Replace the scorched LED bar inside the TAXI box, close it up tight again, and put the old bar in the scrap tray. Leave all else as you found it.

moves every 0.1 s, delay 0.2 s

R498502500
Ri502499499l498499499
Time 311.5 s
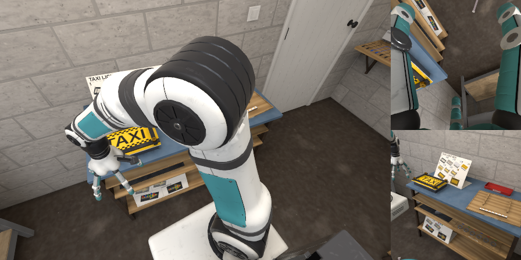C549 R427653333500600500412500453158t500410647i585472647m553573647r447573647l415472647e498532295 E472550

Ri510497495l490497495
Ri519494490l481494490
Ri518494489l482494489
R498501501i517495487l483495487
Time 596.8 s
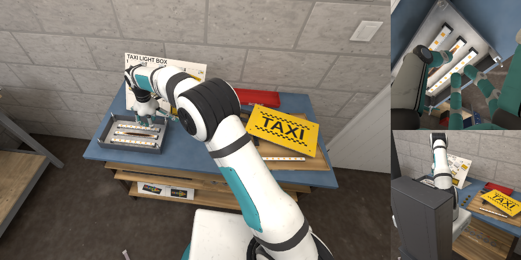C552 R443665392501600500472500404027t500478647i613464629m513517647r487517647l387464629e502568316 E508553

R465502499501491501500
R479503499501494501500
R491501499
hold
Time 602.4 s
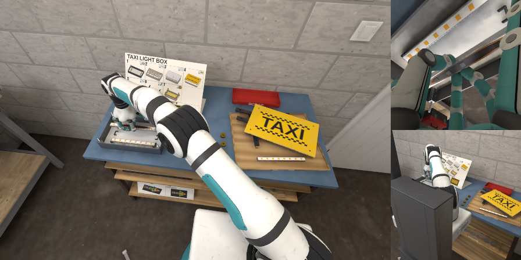C552 R426674392500600500487500401014t500485645i600468640m508513645r493513645l400468640e493586319 E508553

hold
R502498498
hold
Rt500527480m493477485r507477485
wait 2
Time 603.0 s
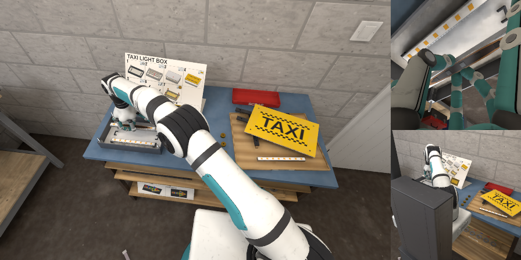C552 R426674392500600500487500401014t500485645i600468640m508512645r493513645l400468640e493585318 E508553

R506493498500507500500
R513488497500516500500
R524484496500527501500
R533484495500537501500m494477485r506477486
R541487494500543500500
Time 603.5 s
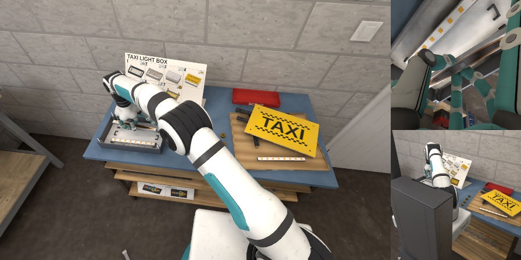C552 R431670391500600500465500406014t500485645i600468640m508512645r493513645l400468640e497578317 E508553

R546493494499545499500
R548497493499545500500
R549499494500546500500
R549499493500546499500
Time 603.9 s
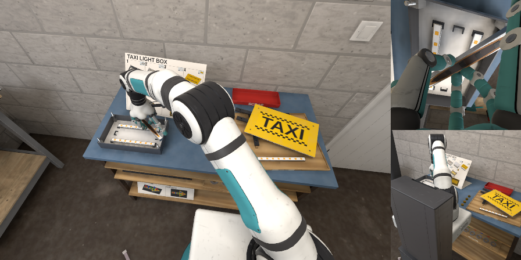C552 R449667389499600500415499447014t500485645i600468640m508512645r492512645l400468640e506563314 E508553

R549499493500545499500
R549498493500545500500r505477485
R549498494499546500500
R549499494499546500500
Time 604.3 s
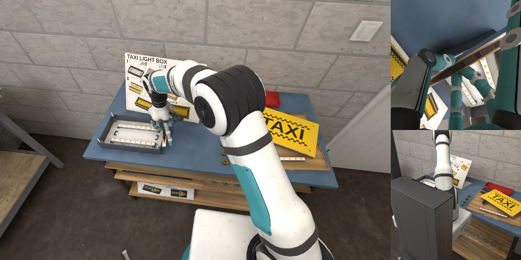C552 R470667386499600501401499512014t500485645i600468640m508512645r492512645l400468640e517552311 E508553

R549499494499546499500
R549499493500546499500m495477486r504477486
R549499493500545499500
R549499493500545500500
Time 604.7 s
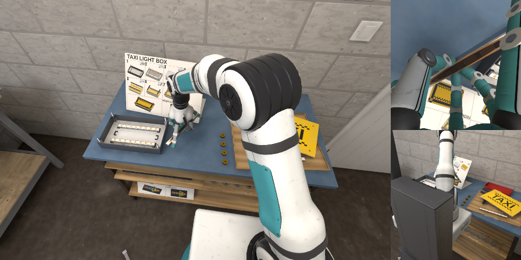C552 R491668384500600500431500573014t500485645i600468640m508512645r492512645l400468640e526546308 E508553

R549498493500546500500
R549498494500546500500
R549499494499545499500
R549499494499545499500
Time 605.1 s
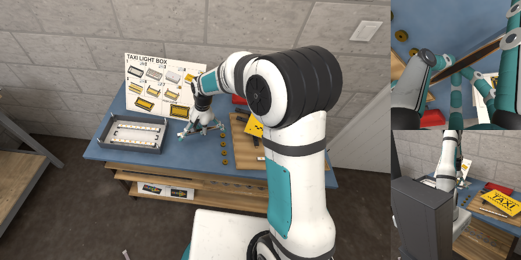C552 R511667381499600500492500600014t500485645i600468640m508512645r492512645l400468640e535541304 E508553

R548499493500546500500
R548499493500546500500
R548500493500545499500t500528479m496477486r503477486
R547504494500545499500
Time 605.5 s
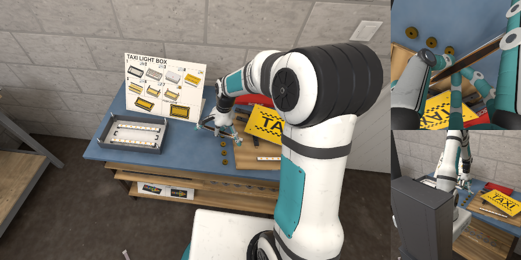C552 R532668379499600500557501582014t500485645i600468640m508512645r492512645l400468640e543538302 E508553

R544509494500545500500
R539515495500544500500
R533519495500540499500
R523517496499530499500
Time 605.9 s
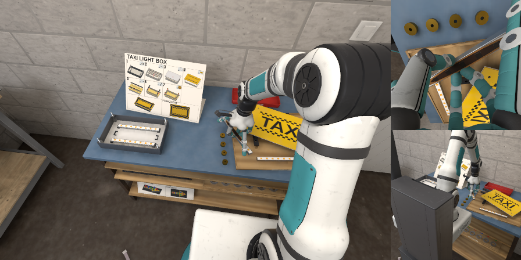C552 R550672377499600500596501530014t500485645i600468640m508512645r492512645l400468640e550539303 E508553

R514512497500519500500
R506506498500509500500
Rm497477487
R501498499
